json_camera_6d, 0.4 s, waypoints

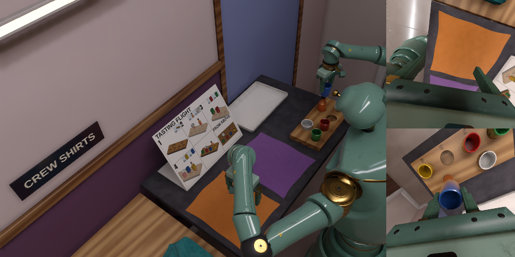R 632 -195 1665, 12 70 70, -83 46 -32, 45. L 185 241 1288, 13 71 69, -77 -37 53, 110. Base. Camera 1276, -12 -71 -69
{"right": {"position": [0.632, -0.195, 1.665], "rotation": [0.548, 0.542, -0.637, -0.828, 0.461, -0.319], "gripper": 0.045}, "left": {"position": [0.185, 0.241, 1.288], "rotation": [-0.630, 0.596, -0.498, -0.766, -0.371, 0.525], "gripper": 0.110}, "base": [0.000, 0.000, 0.000]}

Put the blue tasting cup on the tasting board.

{"right": {"position": [0.631, -0.195, 1.666], "rotation": [0.548, 0.541, -0.638, -0.828, 0.462, -0.319], "gripper": 0.039}, "left": {"position": [0.184, 0.241, 1.288], "rotation": [-0.630, 0.596, -0.498, -0.766, -0.370, 0.526], "gripper": 0.110}, "base": [-0.039, 0.036, -0.044]}
